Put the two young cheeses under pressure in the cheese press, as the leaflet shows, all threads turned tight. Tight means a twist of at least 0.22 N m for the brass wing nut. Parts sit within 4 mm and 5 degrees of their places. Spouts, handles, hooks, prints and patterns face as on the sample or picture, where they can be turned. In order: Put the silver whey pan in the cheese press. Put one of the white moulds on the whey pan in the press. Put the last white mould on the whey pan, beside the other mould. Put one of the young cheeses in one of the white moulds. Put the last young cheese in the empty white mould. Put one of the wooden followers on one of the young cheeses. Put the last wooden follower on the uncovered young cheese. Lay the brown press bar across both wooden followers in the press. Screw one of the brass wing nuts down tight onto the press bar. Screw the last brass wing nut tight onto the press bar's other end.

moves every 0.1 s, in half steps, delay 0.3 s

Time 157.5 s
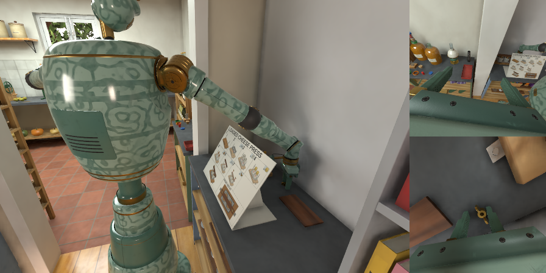C522 R600650448500600500508500600039e542555428 L372508554587545521518511402110e295523490

hold
R500500500
hold
hold
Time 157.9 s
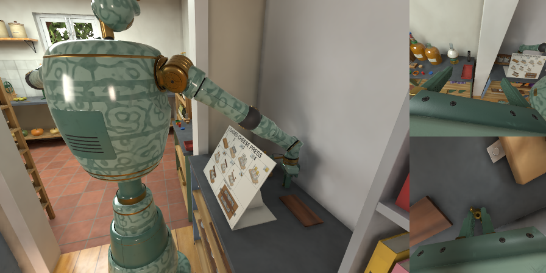C522 R600650448500600500507500600016e543555427 L372508554587545521518511402110e295523490

R500486500
R499470502
R495458508500492500500
R489450521500484500500
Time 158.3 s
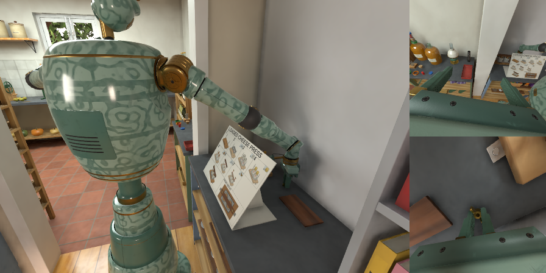C522 R600649448500600500507500600016e543555428 L372508554587545521518511402110e295523490

R481444540500476500500
R473440556501468503500
R469438566501464503500
R469440570500462500500
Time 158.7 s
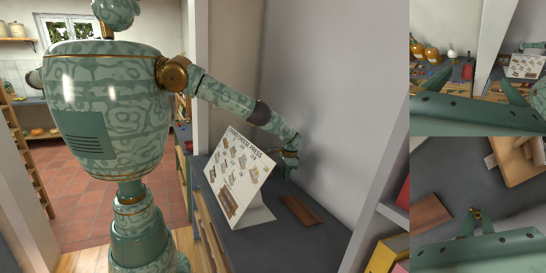C522 R598639452501600500499500600016e547548416 L372508554587545521518511402110e295523490

R469446570500462500500
R469450570499462502500
R468456572499464502500
R468460575500464500500
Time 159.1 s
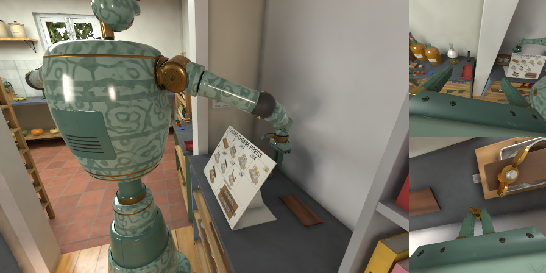C522 R591626466501600500471501596016e551540414 L372508554587545521518511402110e295523490

R467464576500462500500
R467466576499464502500
R466470578501464503500
R465476583502462501500
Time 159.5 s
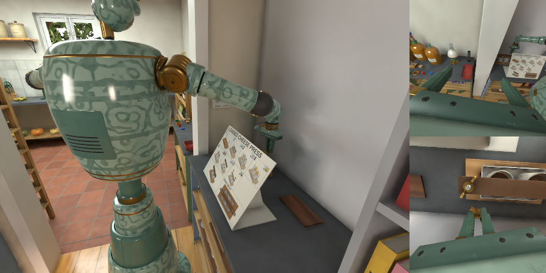C522 R584616483501600500445501584016e551540420 L372508554587545521518511402110e295523490

R464480584500462500500
R463484583500464500500
R463488583500464500500
R461490582500464500500
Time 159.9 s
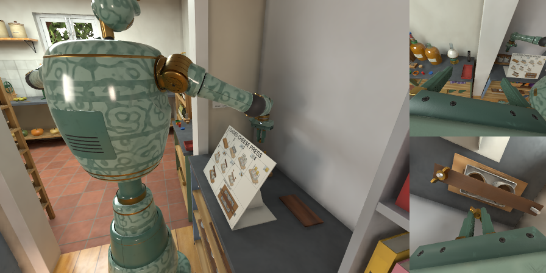C522 R577610501500600500423500564016e548544433 L372508554587545521518511402110e295523490

R463492576500466500500
R467494565500470500500
R475496546502478501500
R484498528502486501500
